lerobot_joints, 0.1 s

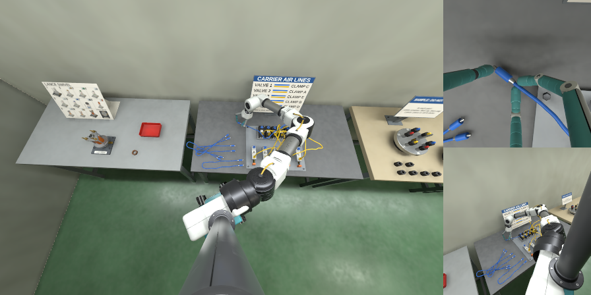R joints 66 71 -89 76 -89 60 -29, 513 -482 30, 10 6 -99, -84 -53 -12, 30, tips 0 -47 200, 7 3 199, -8 3 199. Torso joints 499. Base. Head -28 69. Camera 25 -38 1138, 32 -16 -93, -46 -89 0
{"j1.pos": 65.6, "j2.pos": 71.2, "j3.pos": -89.5, "j4.pos": 75.7, "j5.pos": -89.1, "j6.pos": 60.1, "j7.pos": -28.7, "grip.pos": 17, "thumb_x.pos": 0.0, "thumb_y.pos": -46.8, "thumb_z.pos": 199.7, "index_x.pos": 7.5, "index_y.pos": 2.5, "index_z.pos": 199.3, "middle_x.pos": -8.4, "middle_y.pos": 2.5, "middle_z.pos": 199.4, "t1.pos": 498.8, "forward.pos": 0.0, "left.pos": 0.0, "turn_left.pos": 0.0, "pan.pos": -27.6, "tilt.pos": 68.8}

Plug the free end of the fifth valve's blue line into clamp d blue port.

{"j1.pos": 63.1, "j2.pos": 72.2, "j3.pos": -88.2, "j4.pos": 78.0, "j5.pos": -85.7, "j6.pos": 54.5, "j7.pos": -37.0, "grip.pos": 8, "thumb_x.pos": 0.0, "thumb_y.pos": -46.7, "thumb_z.pos": 199.1, "index_x.pos": 3.2, "index_y.pos": 1.9, "index_z.pos": 198.0, "middle_x.pos": -3.9, "middle_y.pos": 2.3, "middle_z.pos": 198.1, "t1.pos": 498.8, "forward.pos": -0.1, "left.pos": 0.1, "turn_left.pos": 0.0, "pan.pos": -27.6, "tilt.pos": 68.8}
